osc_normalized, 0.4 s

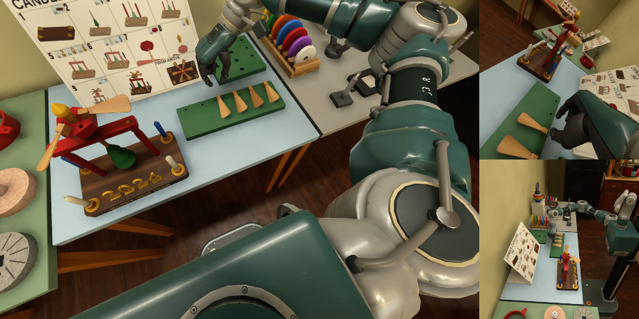R 533 -138 926, -2 1 -100, 4 100 1, 10, tips 15 29 124, 15 65 126, 6 44 74, -10 40 66, -21 39 59. Base. Camera 109 -29 1327, 38 -16 -91, -40 -92 0

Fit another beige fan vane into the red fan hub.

[0.000, -0.008, -0.217, -0.001, -0.005, 0.002, 0.78, 0.000, 0.000, 0.000, 0.000, 0.000, 0.000, 0.000, 0.000, 0.000, 0.000, 0.000, 0.000, 0.000, 0.000, 0.000, 0.000, 0.000, 0.000]
